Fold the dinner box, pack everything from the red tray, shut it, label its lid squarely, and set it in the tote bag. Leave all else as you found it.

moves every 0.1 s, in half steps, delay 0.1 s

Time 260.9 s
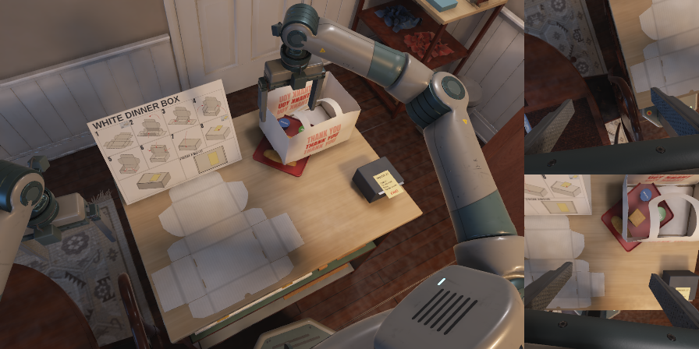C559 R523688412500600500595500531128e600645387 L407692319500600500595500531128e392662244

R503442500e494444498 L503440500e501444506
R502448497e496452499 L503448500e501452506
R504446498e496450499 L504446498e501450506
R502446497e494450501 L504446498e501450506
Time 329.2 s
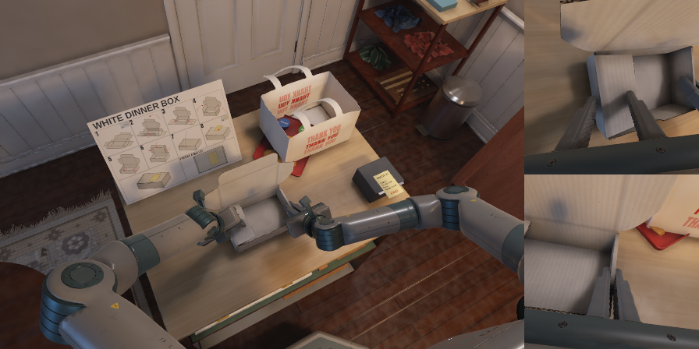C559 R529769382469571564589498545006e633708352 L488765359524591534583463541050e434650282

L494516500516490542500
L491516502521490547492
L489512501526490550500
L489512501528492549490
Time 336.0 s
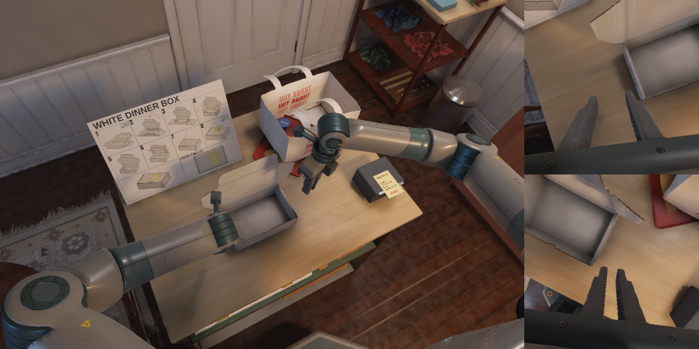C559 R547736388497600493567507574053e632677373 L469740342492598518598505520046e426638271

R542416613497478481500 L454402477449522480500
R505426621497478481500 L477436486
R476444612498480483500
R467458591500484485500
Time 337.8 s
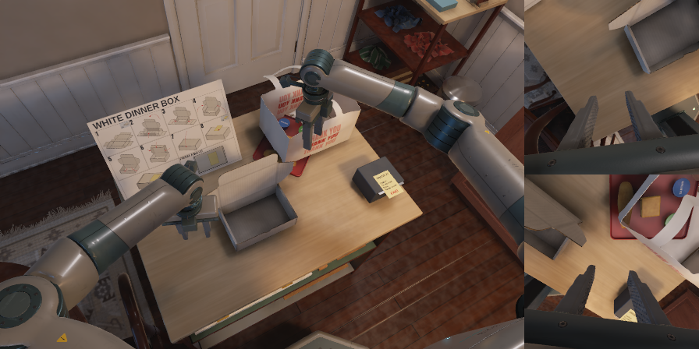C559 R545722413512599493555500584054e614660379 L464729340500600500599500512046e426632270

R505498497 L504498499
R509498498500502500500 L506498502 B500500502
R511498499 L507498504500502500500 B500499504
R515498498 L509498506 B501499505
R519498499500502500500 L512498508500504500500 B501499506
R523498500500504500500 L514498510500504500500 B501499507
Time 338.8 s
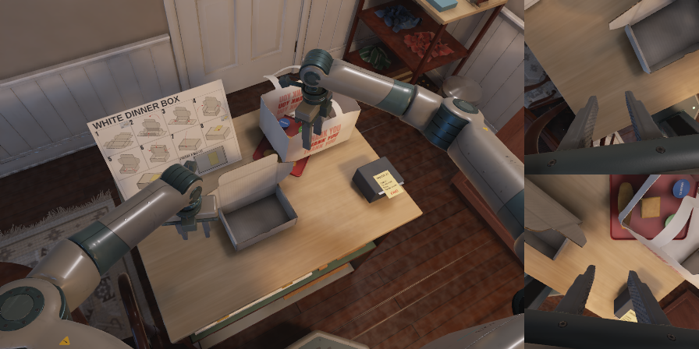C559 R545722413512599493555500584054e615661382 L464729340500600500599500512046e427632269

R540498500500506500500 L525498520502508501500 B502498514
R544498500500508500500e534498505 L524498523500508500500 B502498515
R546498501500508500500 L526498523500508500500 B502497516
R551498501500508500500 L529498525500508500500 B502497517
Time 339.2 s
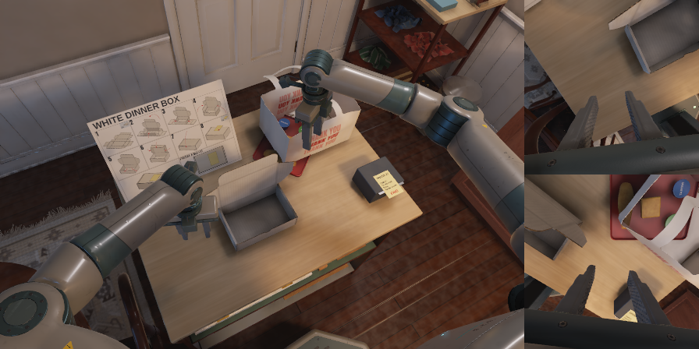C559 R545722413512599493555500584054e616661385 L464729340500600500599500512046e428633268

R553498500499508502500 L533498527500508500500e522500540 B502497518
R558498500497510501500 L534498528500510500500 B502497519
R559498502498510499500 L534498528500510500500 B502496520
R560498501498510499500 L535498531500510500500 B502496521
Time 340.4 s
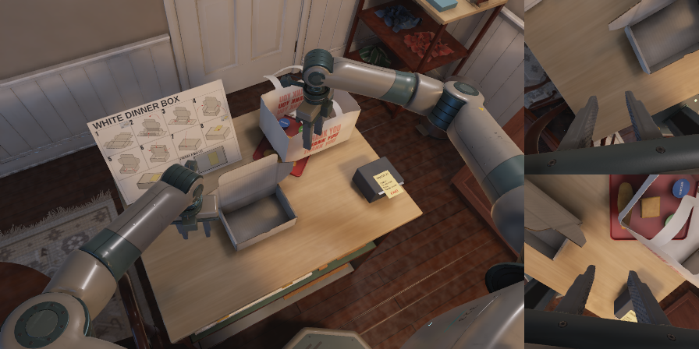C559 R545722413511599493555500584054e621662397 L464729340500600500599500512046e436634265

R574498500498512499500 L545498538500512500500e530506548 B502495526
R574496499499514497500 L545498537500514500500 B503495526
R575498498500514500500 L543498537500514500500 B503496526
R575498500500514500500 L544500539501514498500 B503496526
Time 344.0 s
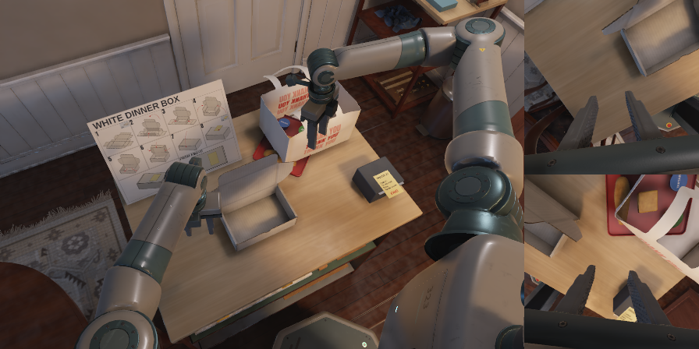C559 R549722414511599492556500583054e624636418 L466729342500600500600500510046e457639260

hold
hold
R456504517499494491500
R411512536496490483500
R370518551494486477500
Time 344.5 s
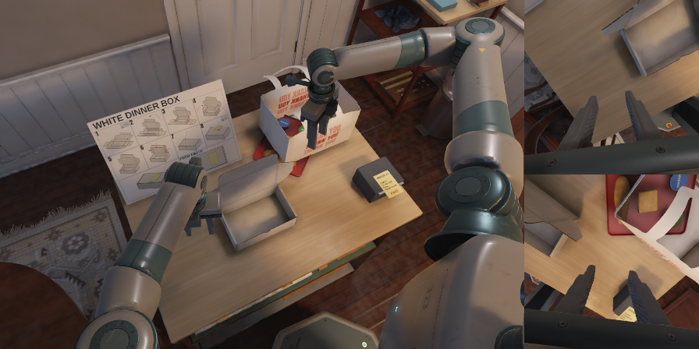C559 R543723416515599492554499584054e617642420 L467729342500600500600500510046e457639260

R361524555494484473500
R368538558495484472500
R385556558495482472500e293574476
R411578558497482473500e311558463
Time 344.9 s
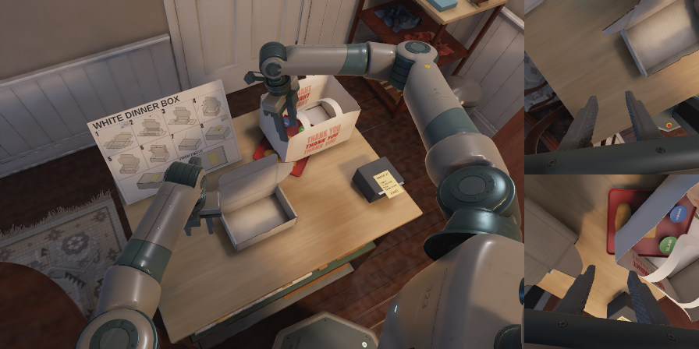C559 R523728426529595489547496588054e584659419 L466730343500600500600500510046e457639261

R436598555498484475500
R459620547499486481500
R474634537501490487500
R488626525503494493500
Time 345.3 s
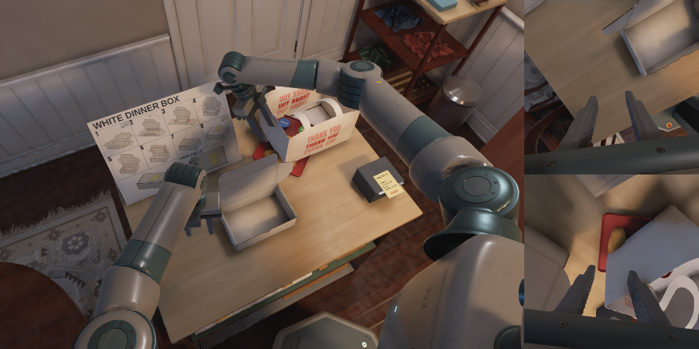C559 R512745435543589488539493592054e559668411 L466729342500600500600500510046e457638260

R497602514
R501562504
hold
hold
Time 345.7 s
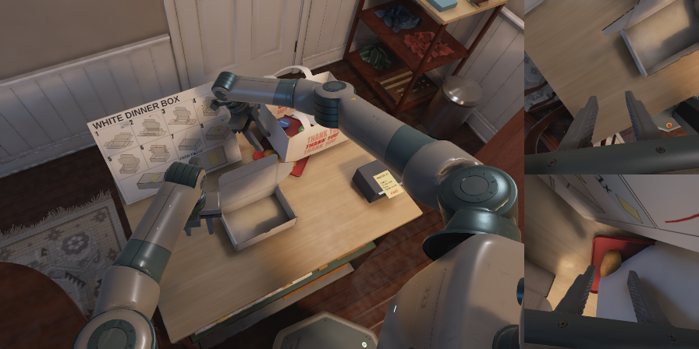C559 R510762437545588489538492592054e551674405 L466729343500600500600500510046e457638260

R502500499
hold
R501498497
R502504496500500500496
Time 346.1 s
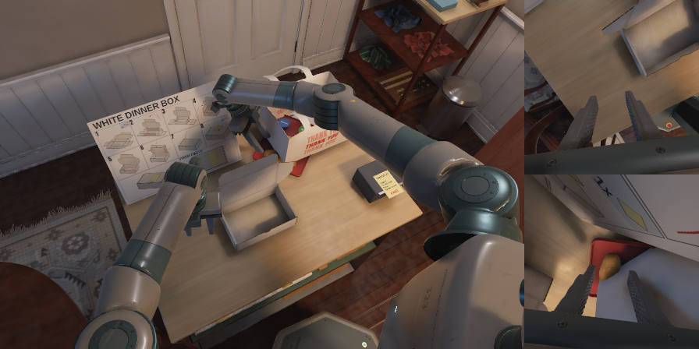C559 R510763438545589490537491592054e551674405 L466729342500600500600500510046e457638261

R507520496497500499500
R512536497494502502500
R515546497493502500500
R518546495493502500500
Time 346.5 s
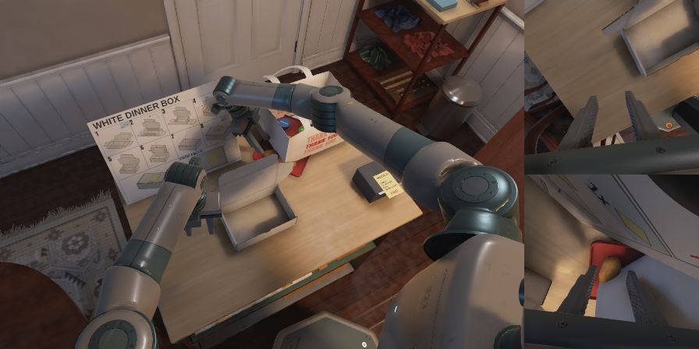C559 R511767438545589488538494592050e549677402 L466729342500600500600500510046e457638261

R522546490496502501500
R529536485
R532524486
R525510488
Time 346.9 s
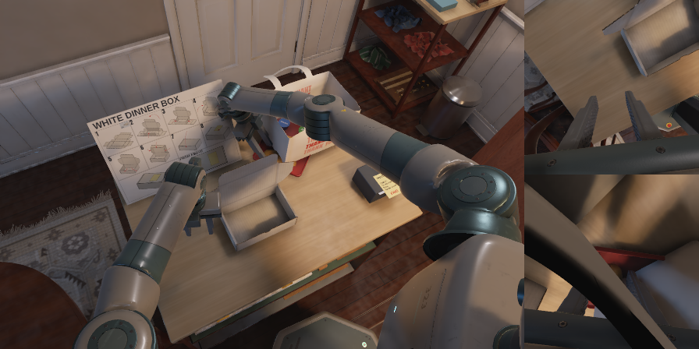C559 R515775436545588485539496592050e549680401 L466729342500600500600500510046e457638261

R518502490
R510502493500500500483
hold
hold
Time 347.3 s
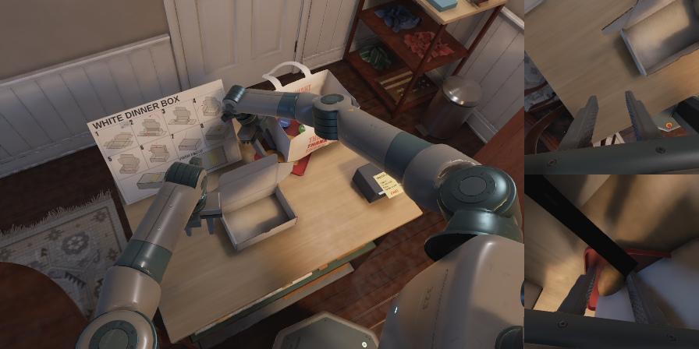C559 R517775436544588485539497592035e552681402 L466729342500600500600500510046e457638261

hold
hold
hold
hold
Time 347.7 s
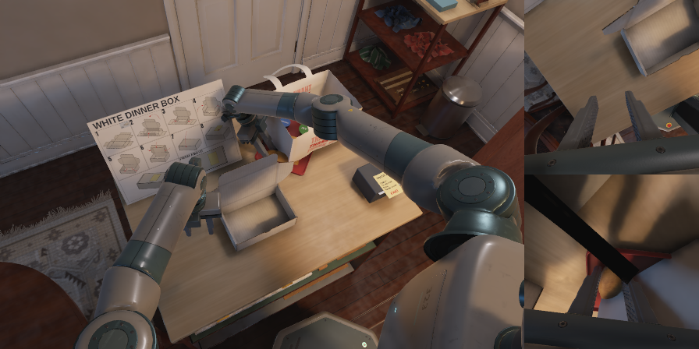C559 R517775436544588485539497592035e552681402 L466729342500600500600500510046e457639261

hold
hold
hold
hold
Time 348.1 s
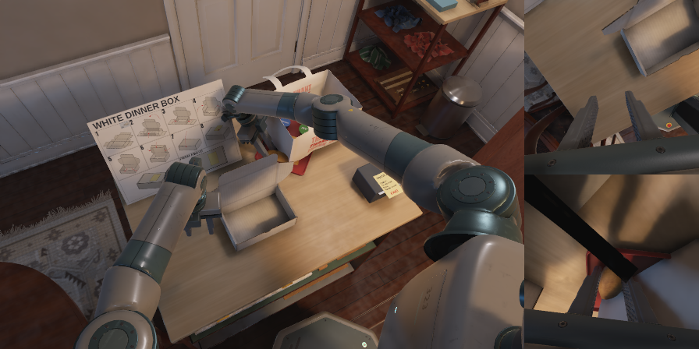C559 R517775436544588485539496592035e552681402 L466729342500600500600500510046e457638261

hold
hold
hold
hold
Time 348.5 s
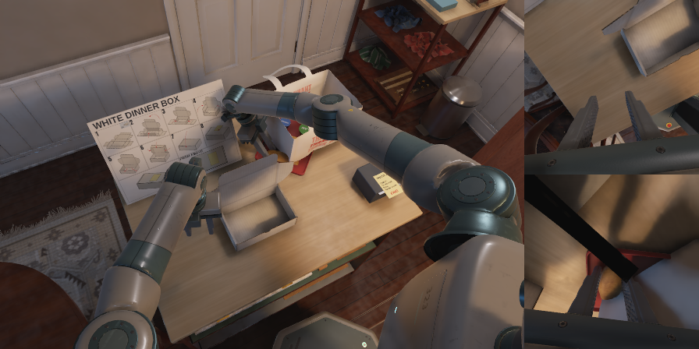C559 R517775436544588485539496592035e552681402 L466729342500600500600500510046e457638261

hold
hold
hold
hold
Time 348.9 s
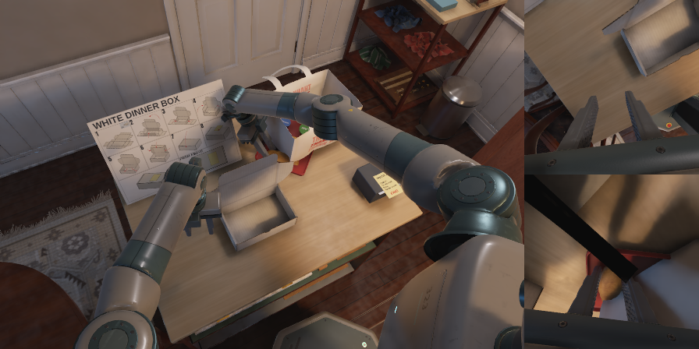C559 R517775436544588485539497592035e552681402 L466729342500600500600500510046e457638261

hold
hold
hold
hold
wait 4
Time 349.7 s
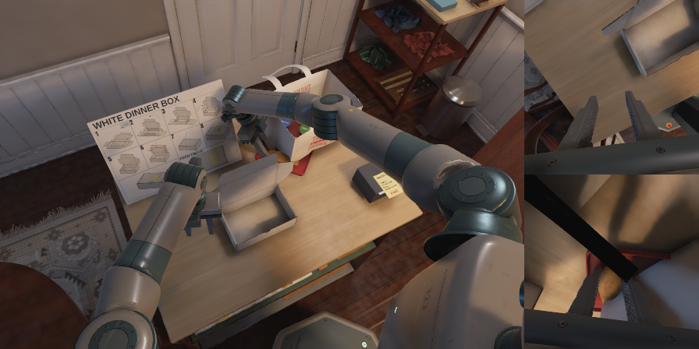C559 R517775436544588485539497592035e552681402 L466729342500600500600500510046e457638261

hold
hold
hold
hold
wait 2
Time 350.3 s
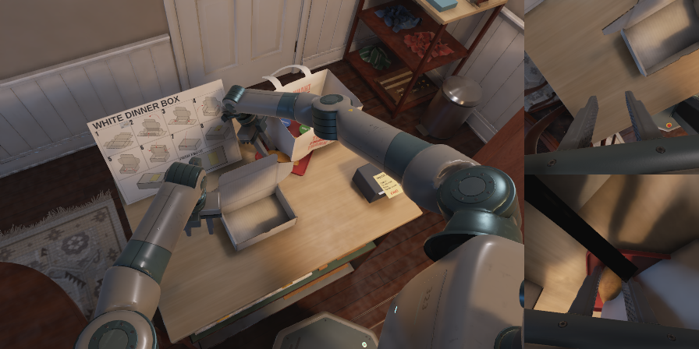C559 R517775436544588484539497592035e552681402 L466729342500600500600500510046e457638261

hold
hold
hold
hold
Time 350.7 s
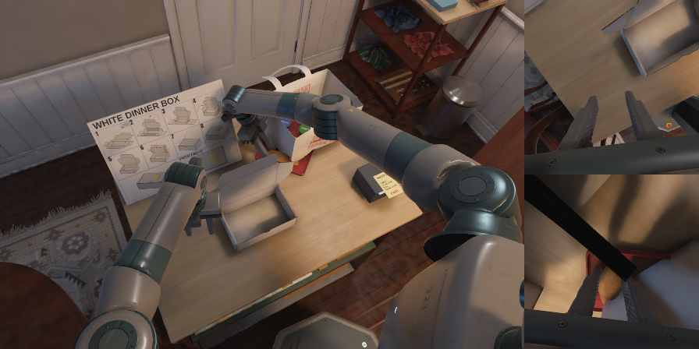C559 R517775436544588485539497592035e552681402 L466729342500600500600500510046e457638261

hold
hold
hold
hold
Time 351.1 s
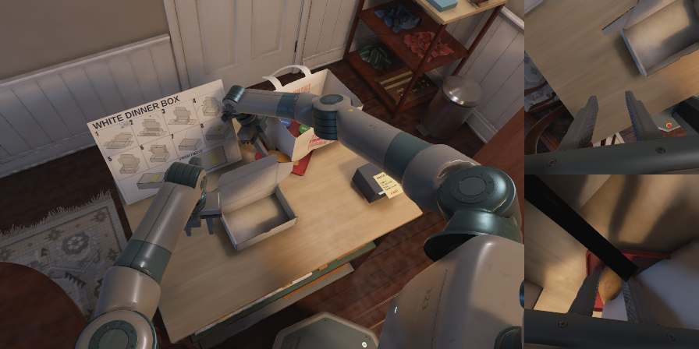C559 R517775436544588485539497592035e552681402 L466729342500600500600500510046e457638261

hold
hold
hold
hold
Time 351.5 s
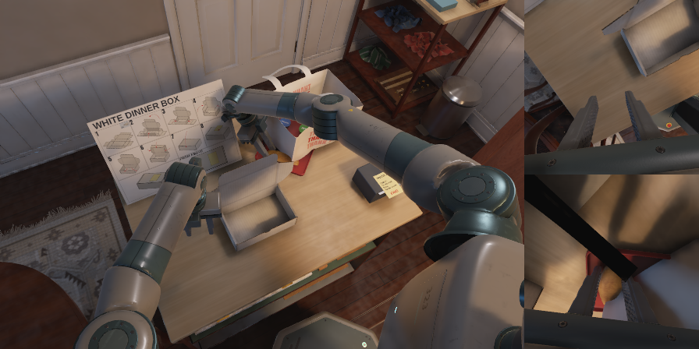C559 R517775436544588485539497592035e552681402 L466729342500600500600500510046e457638261

hold
hold
hold
hold
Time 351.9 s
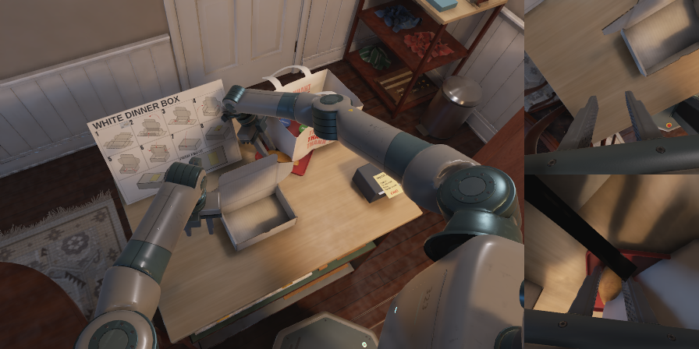C559 R517775436544588485539497592035e552681402 L466729342500600500600500510046e457638261

hold
hold
hold
hold
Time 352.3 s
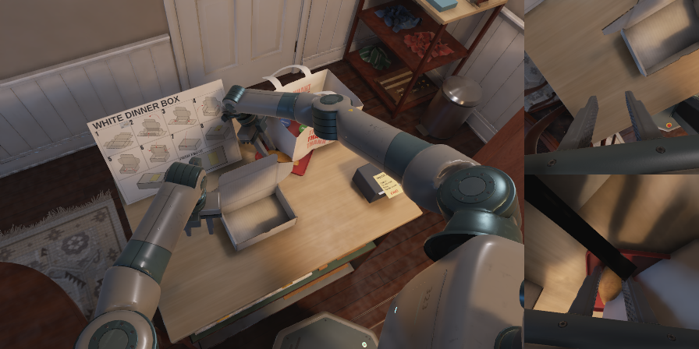C559 R517775436544588485539497592035e552681402 L466729342500600500600500510046e457638261

hold
R504498495500500500514
R502496496
hold
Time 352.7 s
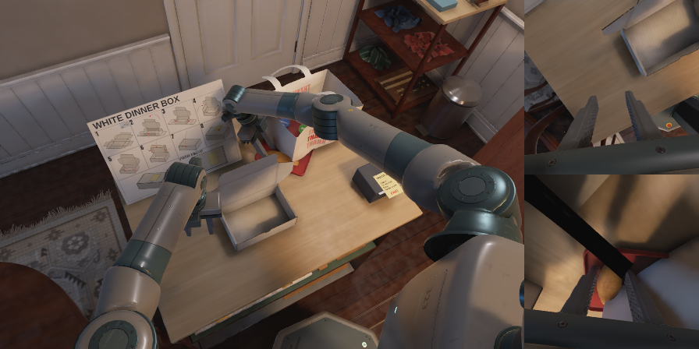C559 R517775436544588484539497592049e552681402 L466729343500600500600500510046e457638261

hold
R507496493
R513496491501498502500
R519496489502498503500
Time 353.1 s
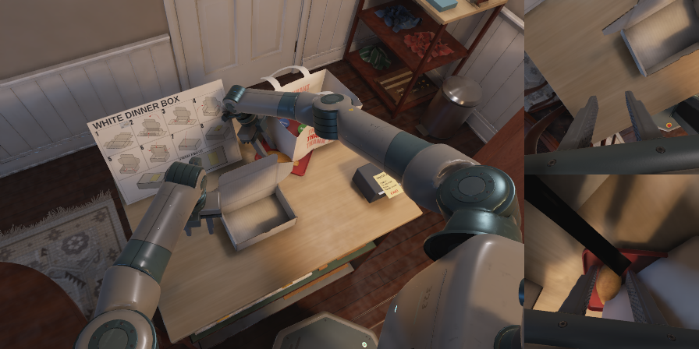C559 R518775436544588485539497592049e554681403 L466729342500600500600500510046e457638261

R522498490
hold
R510498493
hold
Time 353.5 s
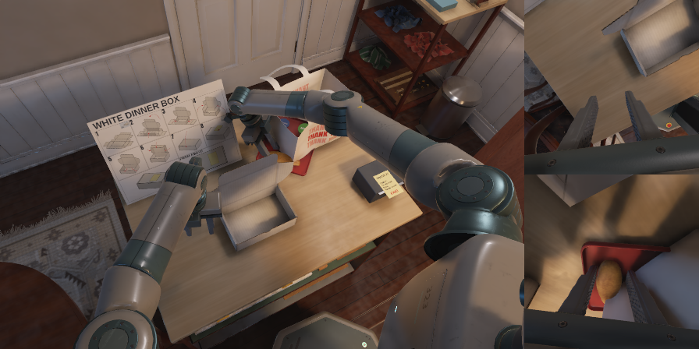C559 R520775435543589486538497592049e559681405 L466729343500600500600500510046e457638261

hold
hold
R502498496500500500485
hold
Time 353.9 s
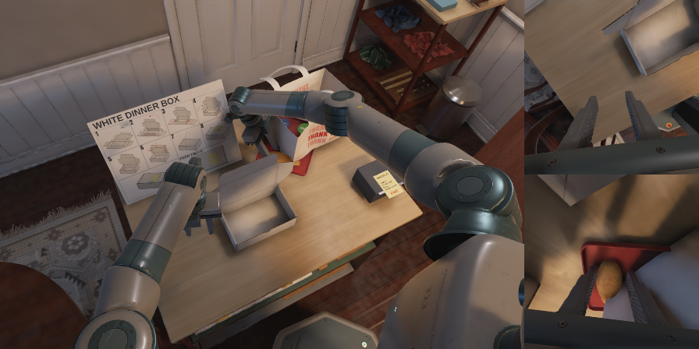C559 R520775435543589485538497592037e559681405 L466729342500600500600500510046e457638261

hold
hold
hold
R502500496500500500497
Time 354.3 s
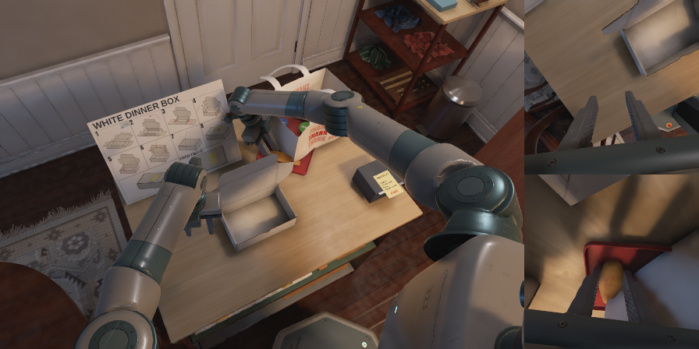C559 R520775435544589486538496592036e559681405 L466729342500600500600500510046e457638261

hold
R502500496501500502497
R502500496501500502497
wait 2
R502500496498500501492
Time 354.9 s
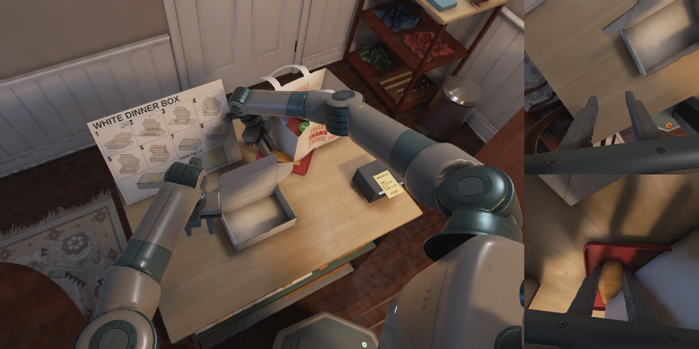C559 R520775435543589486538496592036e560681405 L466729342500600500600500510046e457638261

hold
R503502498
R496502501
R486500505
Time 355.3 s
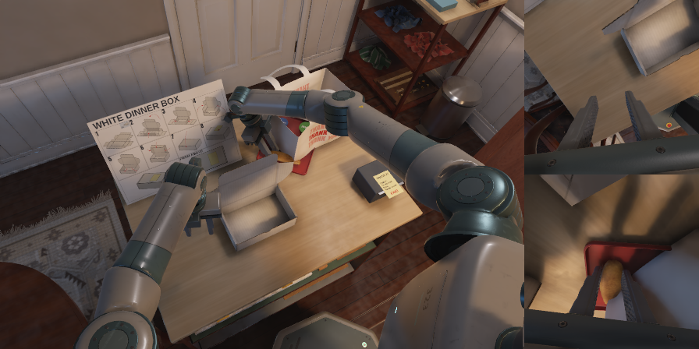C559 R520775435543589486538496592033e559681405 L466729342500600500600500510046e457639261

R478500507
R477496508
R479490505
R486484500
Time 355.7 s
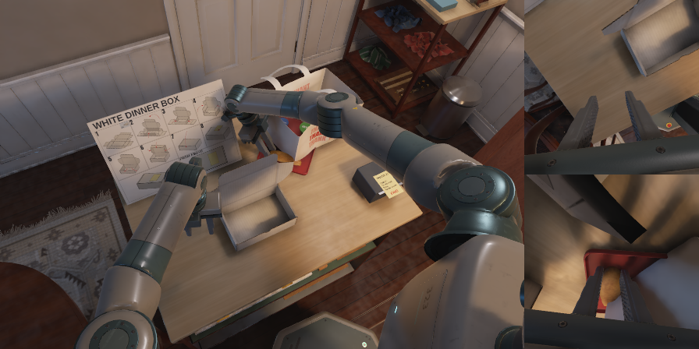C559 R516775436543589485538497592028e553680402 L466729343500600500600500510046e457639261

R493486497
hold
hold
hold
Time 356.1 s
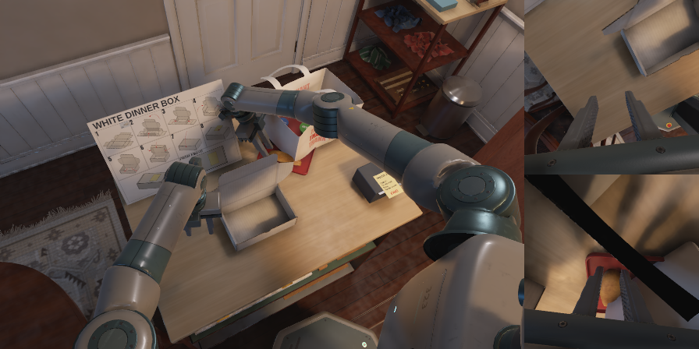C559 R515773437543589486538497592028e552680402 L466729342500600500600500510046e457638261

R502496496
R499488496499490503500
R497470492500470507500
R499458491500448514500
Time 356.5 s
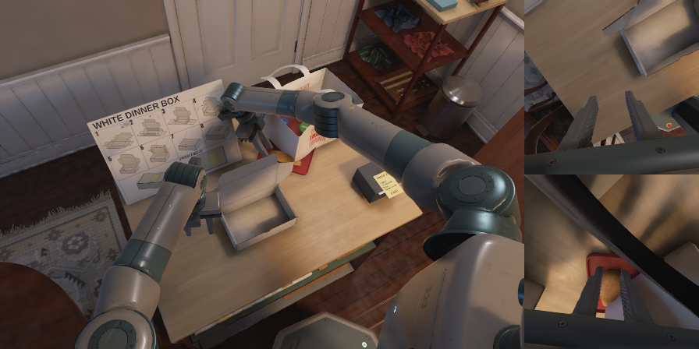C559 R514771436542590490529497596028e554679404 L466729343500600500600500510046e457638261

R507456488499428520500
R514466486496414522500
R522478483494408523500
R525484483493406522540
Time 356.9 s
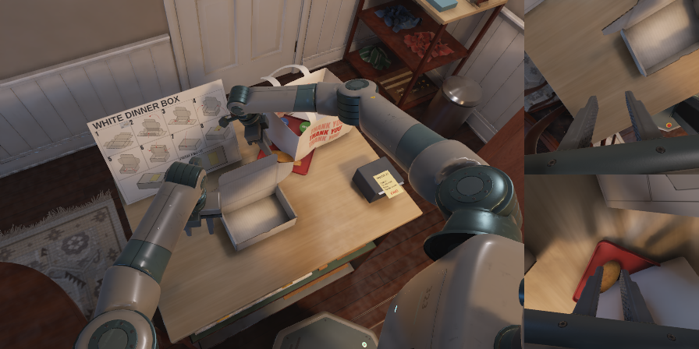C559 R516766435531595507480500598028e572675412 L466729342500600500600500510046e457638261

R533488480492406517540
R540490480493406512540e583462523
R546494479494406506540
R553498479498406501540
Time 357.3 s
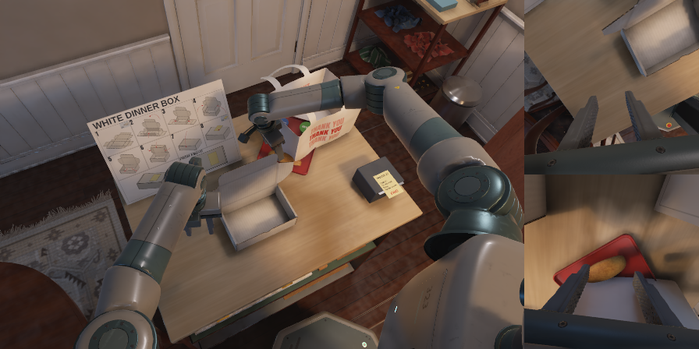C559 R522765432519597516436500577102e589668416 L466729342500600500600500510046e457638260

R553504479503406498526
R545514481505416497500
R529526490505446497500
R515530497
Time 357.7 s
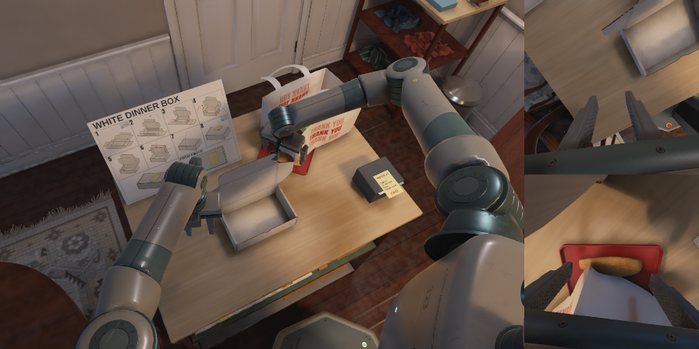C559 R530768430510596526407500536128e599664418 L466729342500600500600500510046e457639260

R504522499
R502510499
R502500499500500500500
hold
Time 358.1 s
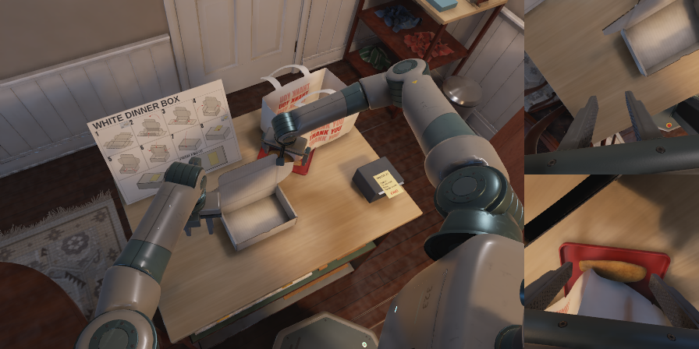C559 R530770430510596526406500535128e599665417 L466729343500600500600500510046e457639261

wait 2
R501498497
hold
R499498496
R499496496
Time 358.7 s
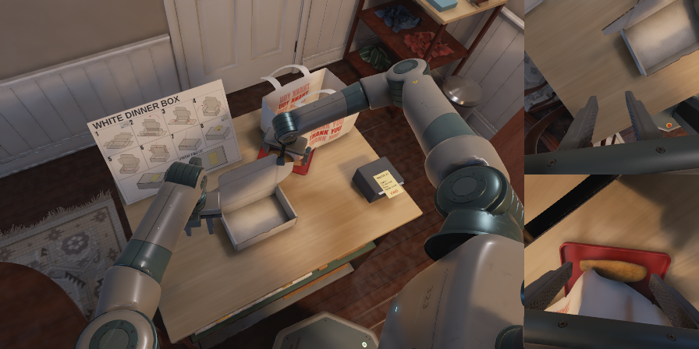C559 R530770430510596526406500535128e599665417 L466729343500600500600500510046e457639261

hold
hold
hold
R501510502
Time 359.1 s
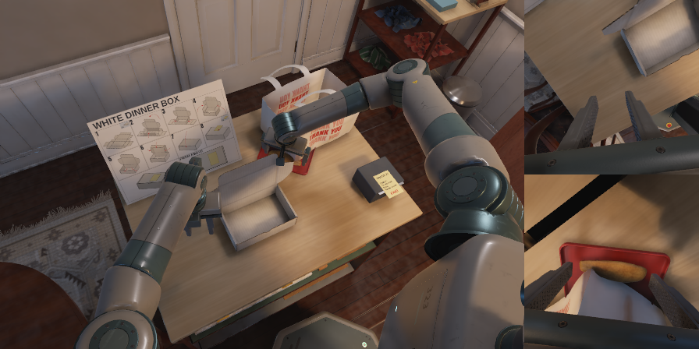C559 R530770430510596526406500535128e599665417 L466729342500600500600500510046e457639261

R503524505
R503530505
R504524502
R503514501500500500500
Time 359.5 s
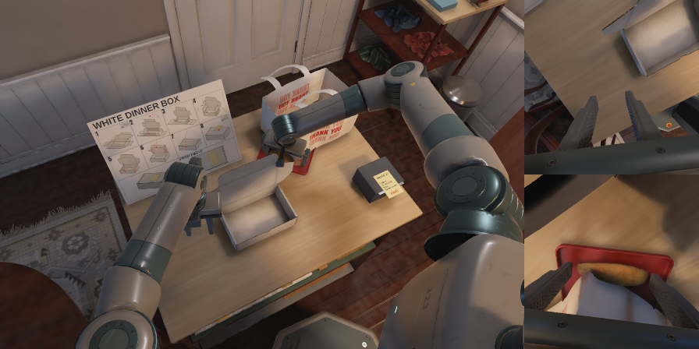C559 R530775431510596526406500535128e598667417 L466729343500600500600500510046e457639261

R502506499
R501502497
hold
hold
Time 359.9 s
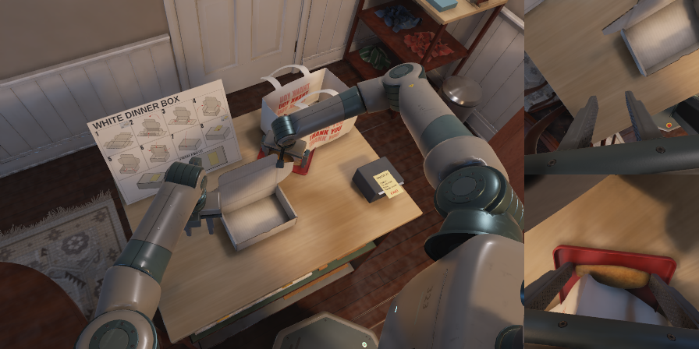C559 R530776431510596526406500535128e597668416 L466729342500600500600500510046e457639261

R501498497500500500486
hold
hold
hold
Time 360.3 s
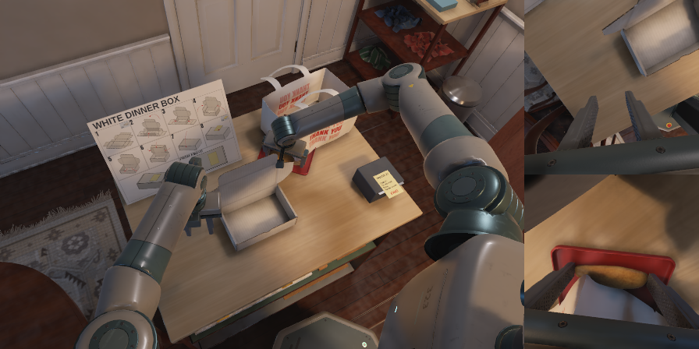C559 R530776431510596526406500535119e597668416 L466729342500600500600500510046e457639261

R502496499
hold
hold
hold
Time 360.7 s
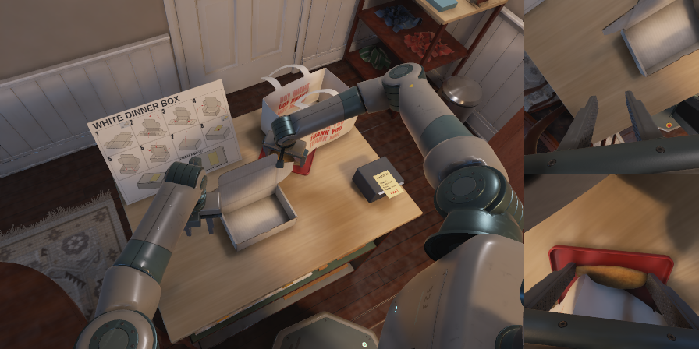C559 R530776431510596526406500535118e597668416 L466729343500600500600500510046e457639261

hold
R503494498
hold
hold
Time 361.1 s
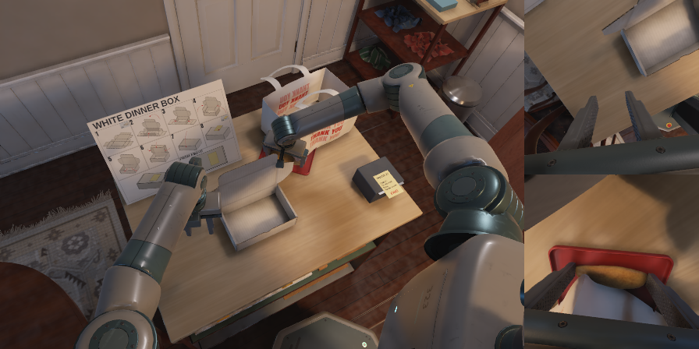C559 R530776431510596526406500535118e598668416 L466729343500600500600500510046e457639261

hold
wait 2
R499494491497500502500
R494492484492500503500
R494490480491500504500
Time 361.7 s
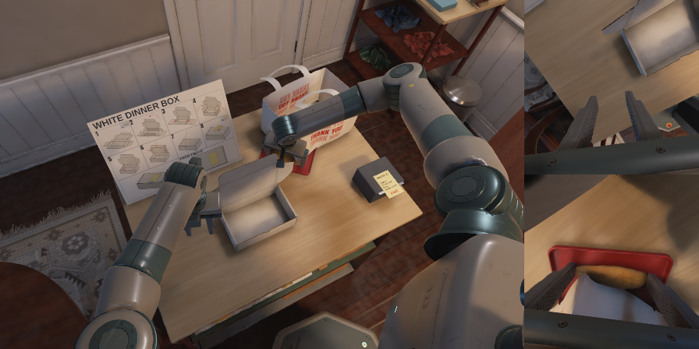C559 R530775430509597524406500535118e598667417 L466729343500600500600500510046e457638260

R493488478489500505500
R493486478486500505500
R489480481484500506500
R484472484486500505500
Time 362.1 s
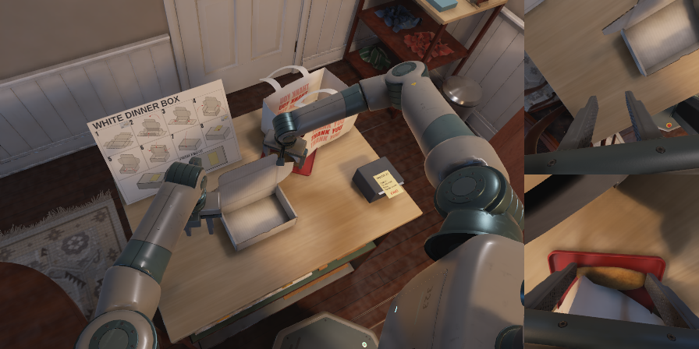C559 R529774428507598518406500535114e599666417 L466729342500600500600500510046e457639260

R481466486487500506500
R482456488491500504500
R483450490492500503500
R488458493
